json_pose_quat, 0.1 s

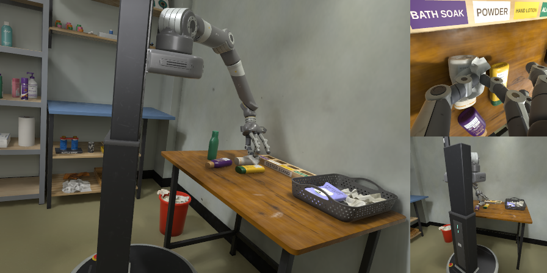R 567 261 820, 6 -45 -89, 14 -88 46, 0, tips 0 -12 176, 30 95 177, 0 11 179, -30 94 176. Base. Camera -46 -1096 1162, 23 95 -19, 97 -21 13
{"arm": {"position": [0.567, 0.261, 0.820], "rotation": [0.235, 0.969, 0.075, 0.014], "gripper": 0.000, "thumb": [0.000, -0.012, 0.176], "index": [0.030, 0.095, 0.177], "middle": [0.000, 0.011, 0.179], "ring": [-0.030, 0.094, 0.176]}, "base": [0.000, 0.000, 0.000]}

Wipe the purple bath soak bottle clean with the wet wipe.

{"arm": {"position": [0.533, 0.256, 0.818], "rotation": [0.235, 0.969, 0.075, 0.015], "thumb": [0.000, 0.009, 0.167], "middle": [0.000, -0.021, 0.162], "ring": [-0.030, 0.094, 0.177]}}
